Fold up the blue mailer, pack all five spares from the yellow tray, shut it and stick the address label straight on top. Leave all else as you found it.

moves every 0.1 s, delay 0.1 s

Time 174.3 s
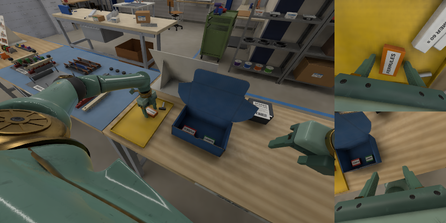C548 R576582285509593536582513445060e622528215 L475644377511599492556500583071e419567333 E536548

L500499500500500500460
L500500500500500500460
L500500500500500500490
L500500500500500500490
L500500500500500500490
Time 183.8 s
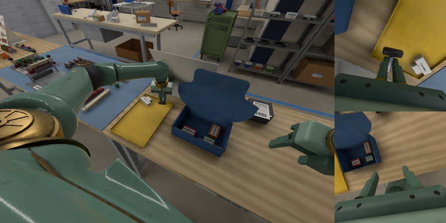C548 R576582285509593536582513445060e622528215 L493628387503599514402501517012e432559340 E536548

L511485443499508500500
L528492452499509500500
L546496464499509501500
L557498476499509501500
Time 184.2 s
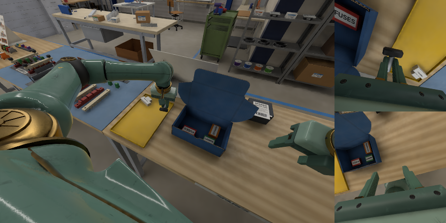C548 R576582285509593536582513445060e623528215 L499620365505599514404500529012e428556339 E536548

L561499485499508500500
L562500488500508499500
L562500488501508499500
L562500488501508499500
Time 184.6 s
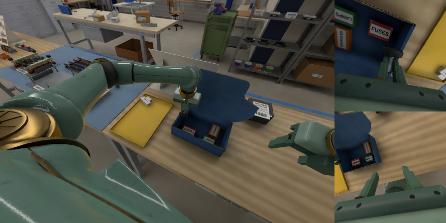C548 R576582285509593536582513445060e622528215 L525620357505599512409500541012e451559342 E536548

L558500489500507499500
L536500493500504499500
L512499497501502499500
hold
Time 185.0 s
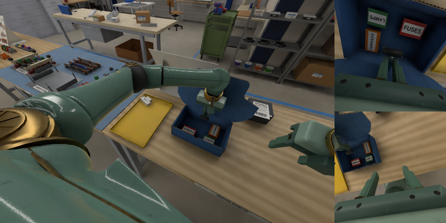C548 R576582285509593536582513445060e622528215 L548620352506599511413499549012e472560339 E536548

hold
L499500500
hold
L499507500
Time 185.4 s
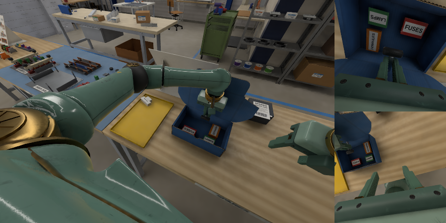C548 R576582285509593536582513445060e622528215 L548620352507599512413500550012e473560339 E536548

L499520499
L500530499
L500533499
L500532499
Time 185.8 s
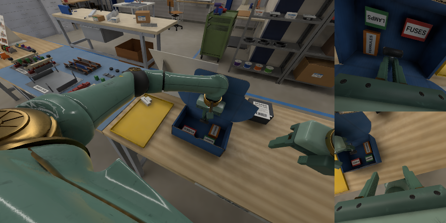C548 R576582285509593536582513445060e622528215 L548628352506599512413500550012e473565337 E536548

L499531499
L499526499
L500517500
L500508500500500499515
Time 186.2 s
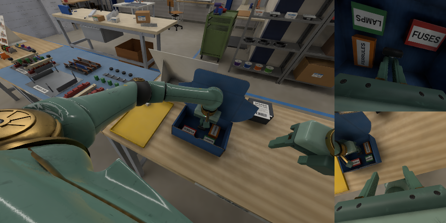C548 R576582285509593536582513445060e622528215 L548641352506599512413500550012e475572334 E536548

L500502500500500500508
hold
hold
L500500499
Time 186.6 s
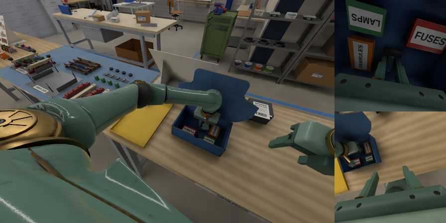C548 R576582285509593536582513445060e622528215 L548644352507599512413500550020e475573333 E536548

hold
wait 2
L496472493e490484510
L489446486500499500504e481472517
L476442488500495500500e472468518
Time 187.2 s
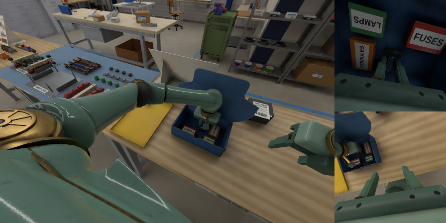C548 R576582285509593535582513445060e622528215 L548640351507599512413500550020e473570335 E536548

L463452494500490500507
L449470503499485501500
L439486510499481501507
L433493513499478501500
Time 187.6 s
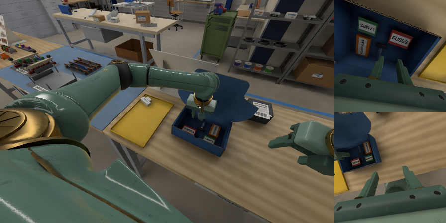C548 R576582285509593536582513445060e622528215 L536620348507599514409501541031e457558342 E536548

L433495514499478501507
L433496514499478501500
L434497514500478501507
L435498519500477501500
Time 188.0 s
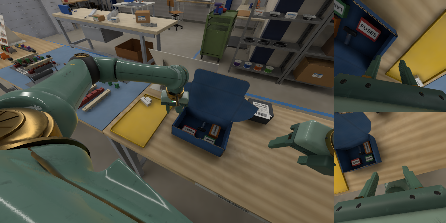C548 R576582285509593536582513445060e622528215 L504617354502599514400501506045e432554341 E536548

L439501527499476501508
L452506540499476501500
L465512552500477501507
L475515558500478501500
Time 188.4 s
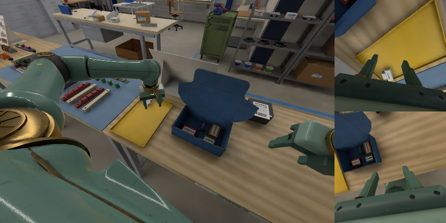C548 R576582285509593536582513445060e623528215 L481618364497599513403500475060e415551335 E536548

L480515560501478501507
L481516561501478500500
L483515557501480500500
L490508535502488500500
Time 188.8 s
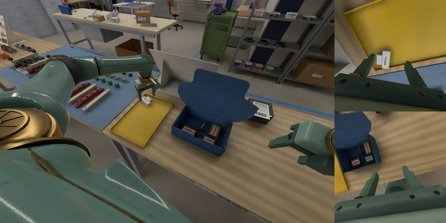C548 R576582285509593536582513445060e622528215 L469625393492599510420499441074e423554338 E536548

L497502512
hold
hold
L499514500500502501497
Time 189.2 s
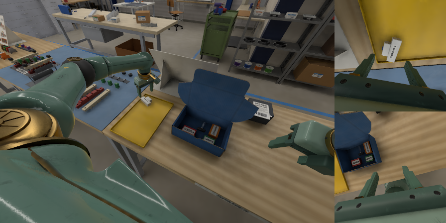C548 R576582285509593536582513445060e622528215 L466627402491599510426500432074e429556340 E536548

L499528500500504501500
L500533500
L499530499
L500521499501501499500
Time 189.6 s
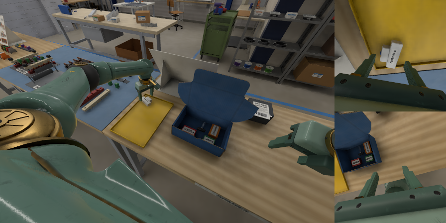C548 R576582285509593536582513445060e622528215 L466637402490599510424499435071e432561339 E536548

L500511500
L500504500
L500501499500500500500
hold
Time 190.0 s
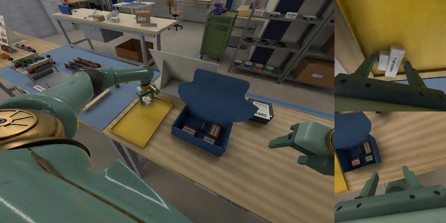C548 R576582285509593536582513445060e622528215 L466644402491599511423500436071e434564339 E536548

L500499500500500500460
L500499500500500500460
L500499500500500500460
L500500499500500500490
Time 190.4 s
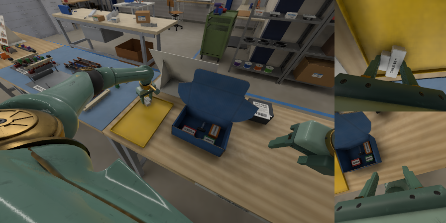C548 R576582285509593536582513445060e622528215 L466644402491599511423500436047e434564339 E536548

L500500500500500500490
L500500500500500500490
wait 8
L501473498500501500500
L504448493500503500500e479472502
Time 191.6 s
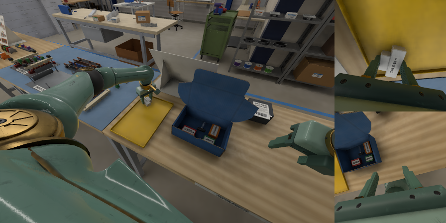C548 R576582285509593536582513445060e622528215 L466644402491599511423500436047e434564339 E536548

L514449477499511500500
L526466459499519500500
L534480449499524500500
L536488446499526500500
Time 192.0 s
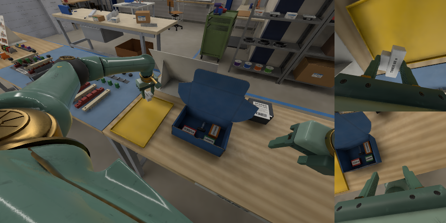C548 R576582285509593536582513445060e622528215 L473625392493599513414501449047e424554338 E536548

L538492446499527500500
L541492448499527500500
L549494457499528500500
L557496469499528500500
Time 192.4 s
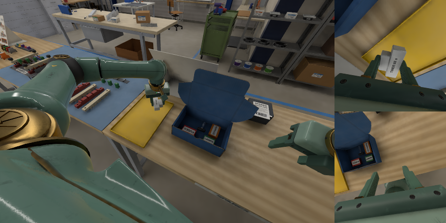C548 R576582285509593536582513445060e622528215 L487621372498599515402500481047e423554338 E536548

L563498480499528500500
L566499489500527500500
L567499492501526499500
L562499493501524499500
